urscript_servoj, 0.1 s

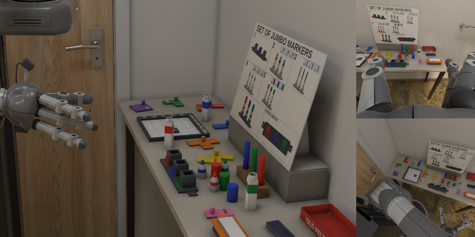R joints 96 63 -9 113 39 108 -123, 225 -386 262, 98 12 -17, 12 -99 1, 152, tips 0 -93 176, 30 124 158, 0 90 178, -30 124 158. Torso joints 970. Base. Camera 328 -1582 691, 8 93 -35, 100 -8 3
servoj([1.6713, 1.1080, -0.1524, 1.9683, 0.6788, 1.8880, -2.1552])
rq_move(0)
set_thumb([0.000, -0.093, 0.176])
set_index([0.030, 0.124, 0.158])
set_middle([0.000, 0.090, 0.178])
set_ring([-0.030, 0.124, 0.158])
set_torso([0.970])
set_base([0.000, 0.000, 0.0000])

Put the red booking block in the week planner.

servoj([1.6641, 1.1031, -0.1505, 1.9701, 0.6738, 1.8864, -2.1516])
rq_move(9)
set_thumb([0.000, -0.084, 0.176])
set_index([0.030, 0.125, 0.157])
set_middle([0.000, 0.081, 0.178])
set_ring([-0.030, 0.125, 0.157])
set_base([0.000, 0.000, 0.0002])
